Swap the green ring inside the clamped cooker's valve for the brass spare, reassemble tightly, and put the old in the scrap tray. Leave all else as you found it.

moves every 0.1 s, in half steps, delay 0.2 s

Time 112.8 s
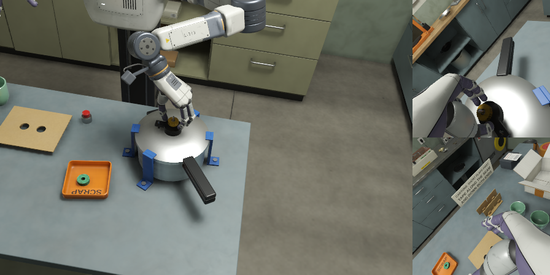C546 R390654502550558435413533463096t515488623i521606624m504606625r487607622l472604602e318651569 L499703461499600500404500529031t515476624i524430625m506431626r491460566l479461559e541644515

Lt500501500i500505500m500501499
Li500505500m500500499
L498500501500514500500t501497499i500501500m500502499e506490506
L498500501500536500500t501490498i499502499m500506499r500500499l500500499
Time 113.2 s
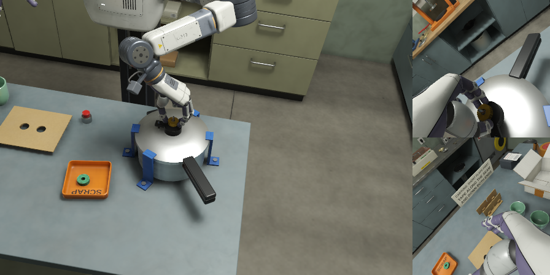C546 R390654502550558435413533463096t515488623i521606624m504606625r487607622l472604602e318651569 L499703461500600500401500512026t515476625i524436626m506434626r491460566l479461559e538643514

L500500500500564500500t501487497i499504498m500507498r500500497l500500497e542486526
L500500500500592500500t500487497i499506498
L500500500500610500500t500487497i499506498m500507497r500500497l500500497
L500500500499616503500r499500497
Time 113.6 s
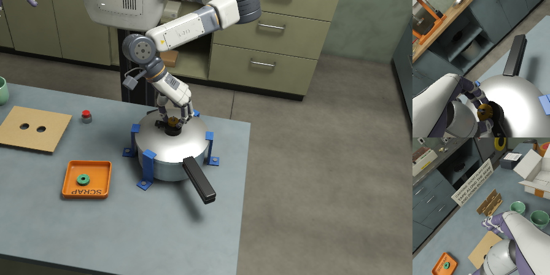C546 R390654502550558435413533463096t515488623i521606624m504606625r487607622l472604602e318651569 L499703461500600500410500543023t516474624i524436625m506436625r491460564l479461557e545641519

L500500500499616503500t500485496i499507498m499508497l501499498
L501500502498616501500t500483496r500500497l501499498e583534564
L501500502498612501500t500482495i499508498m500509497l500499498
L501500502500602500500m500509497r500499497l500500498
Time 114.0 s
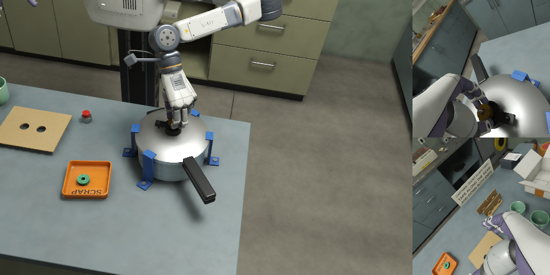C546 R390654502550558435413533463096t515488623i521606624m504606625r487607622l472604602e318651569 L499703461500600501470499596023t516473624i524436625m506436625r490460561l479460555e564646531

L502500499500594500500t499484495i499509497l500500498
L502500499501590502500r500499498l500499498
L502500499499588503500e510518508
L502500499499588503500r500499499
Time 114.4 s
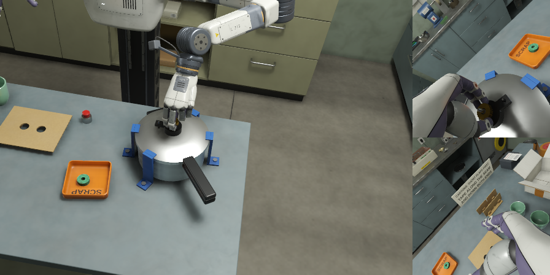C546 R390654502550558435413533463096t515488623i521606624m504606625r487607622l472604602e318651569 L499703461501600500541499591022t516473624i524436625m506436625r490459558l479460552e571652538

L502500499501590502500e487540475
L502500499503592501500e475552459
L502500499503600501500m500510496r499499499
L502500499501608502500
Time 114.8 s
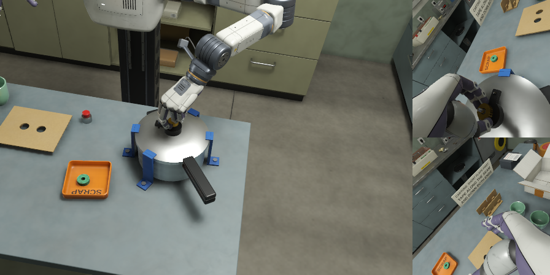C546 R390654502550558435413533463096t515488623i521606624m504606625r487607622l472604602e318651569 L499703461501600499587500549022t515473624i524436625m506436625r490458557l478459551e570659534

L500500500501598502500
L500500500503574501500t499487497i498508498m500509497
L502500499503526501500t500494499i499503499m500504499
L502500499503476501500t500501500i500499500m500499500
